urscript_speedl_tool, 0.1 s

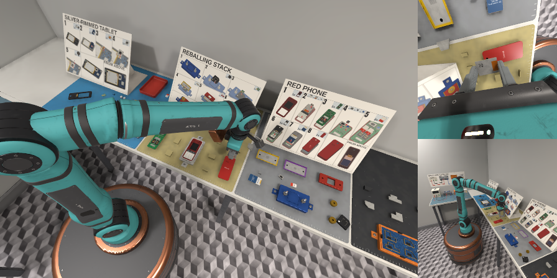R 142 698 425, 0 100 -1, -40 -1 -92, 45. Camera 780, 5 82 57, 100 -6 0

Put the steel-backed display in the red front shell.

speedl(in_tool([-0.278, 0.012, 0.010, 0.07, 0.00, 0.08]), a=5)
rq_move(162)
